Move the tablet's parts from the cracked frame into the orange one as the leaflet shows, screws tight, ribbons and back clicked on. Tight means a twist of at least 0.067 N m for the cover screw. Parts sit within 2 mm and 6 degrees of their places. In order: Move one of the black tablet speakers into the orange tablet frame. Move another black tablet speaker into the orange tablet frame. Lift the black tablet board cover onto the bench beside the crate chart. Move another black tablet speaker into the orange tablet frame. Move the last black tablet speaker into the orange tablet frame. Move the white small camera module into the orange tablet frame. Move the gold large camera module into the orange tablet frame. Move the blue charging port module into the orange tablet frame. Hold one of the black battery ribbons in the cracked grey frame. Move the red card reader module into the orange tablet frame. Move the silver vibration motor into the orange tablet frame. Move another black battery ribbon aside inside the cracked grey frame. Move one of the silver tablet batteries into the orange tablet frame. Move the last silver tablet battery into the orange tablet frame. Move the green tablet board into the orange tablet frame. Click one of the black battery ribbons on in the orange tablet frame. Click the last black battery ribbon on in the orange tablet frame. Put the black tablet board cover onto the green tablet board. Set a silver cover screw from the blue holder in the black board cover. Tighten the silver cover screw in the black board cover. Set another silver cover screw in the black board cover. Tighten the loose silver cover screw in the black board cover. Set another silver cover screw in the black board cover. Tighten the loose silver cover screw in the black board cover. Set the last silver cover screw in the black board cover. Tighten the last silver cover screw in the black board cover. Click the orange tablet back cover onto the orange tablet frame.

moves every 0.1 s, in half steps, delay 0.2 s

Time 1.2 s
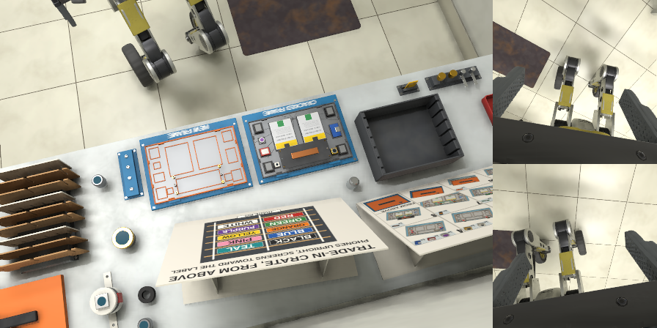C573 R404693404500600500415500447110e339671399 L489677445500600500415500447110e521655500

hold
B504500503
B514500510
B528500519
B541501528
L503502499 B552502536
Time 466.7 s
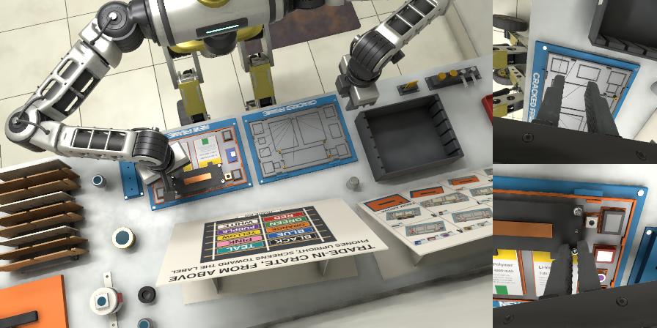C573 R443742318500600500414500449008e373700333 L551721358500600500524500403025e599676410

R498502499499586502500
R498502499499596502500
R498504499500598500500
R498502499500598500500
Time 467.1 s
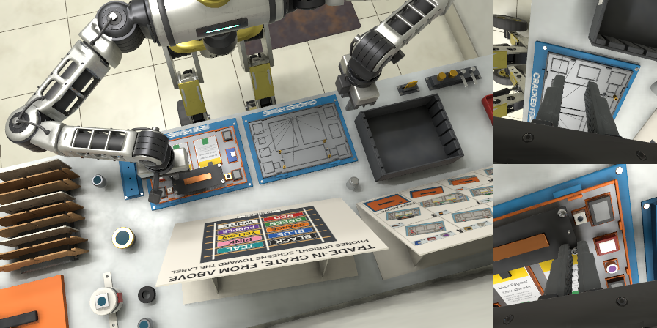C573 R443742318500600500400500500008e373700333 L551721358500600500524500403025e599676410

R498502499500598500500
R498502499500596500500
R498502499500596500500
R498502499499598502500
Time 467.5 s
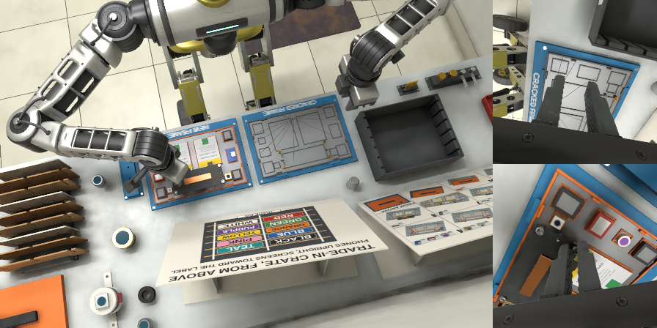C573 R443742318501600500424500565008e373701333 L551721358500600500524500403025e599676410

R498502499499598502500
R498502499500598500500
R498502499500598500500
R498502499500598500500
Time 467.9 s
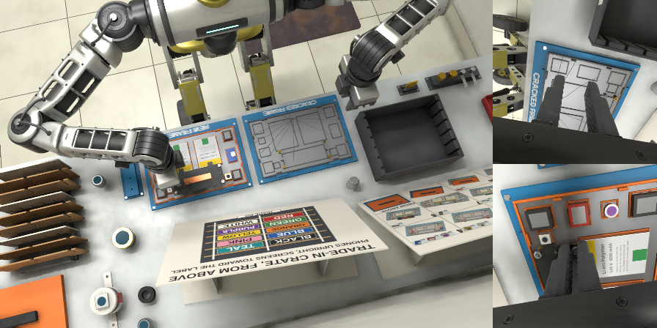C573 R443742318500600500486500599008e374702333 L551721358500600500524500403025e599676410

R498502499500598500500
R498502499500596500500
R498502499500596500500
R498502499502596501500
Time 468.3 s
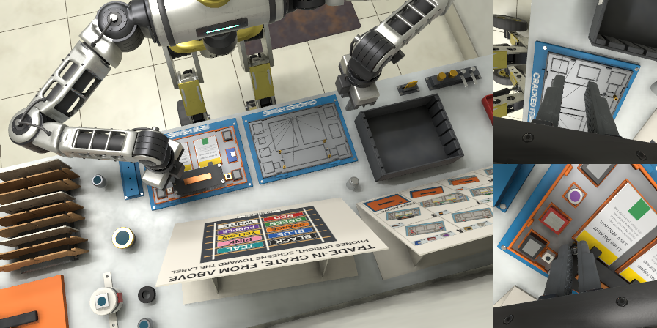C573 R443742318500600500554500584008e374702333 L551721358500600500524500403025e599676410

R498502499501598503500
R498502499499598502500
R498500499500596500500
R499502497500596500500
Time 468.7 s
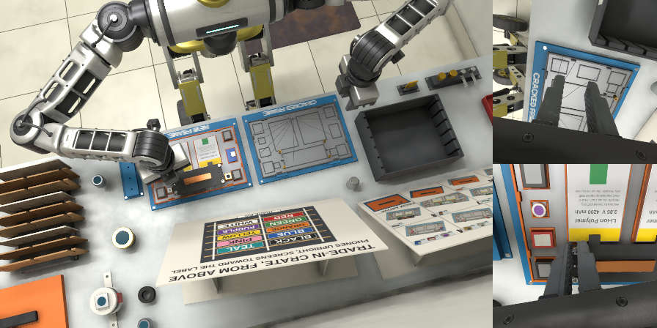C573 R443742318500600500596500528008e374703333 L551721358500600500524500403025e599676410

R498502499499596502500
R498502499499596502500
R498502499500596500500
R498502499500598500500
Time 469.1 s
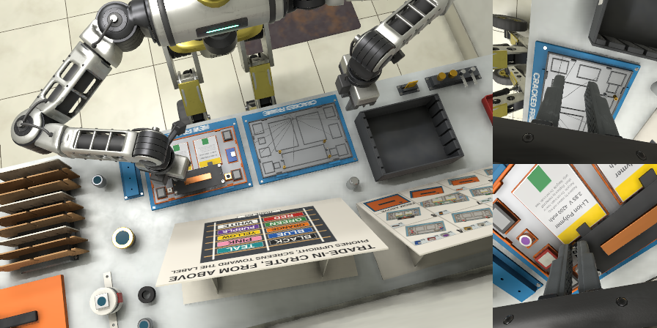C573 R443742318500600500591500459008e374704333 L551721358500600500524500403025e599676410

R498502499500598500500
R498502499500596500500
R498502499502574501500
R498502499501538503500
